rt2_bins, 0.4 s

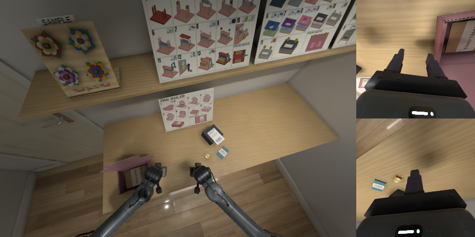R 278 -116 118, 19 0 -98, 0 100 0, 0. L 279 112 117, 19 -1 -98, 0 100 -1, 58. Base. Head 0 63. Camera 223 -1 946, 45 0 -89, 0 -100 0

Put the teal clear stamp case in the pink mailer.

0 128 128 128 128 128 128 254 128 128 128 128 128 128 97 135 110 118 128 128
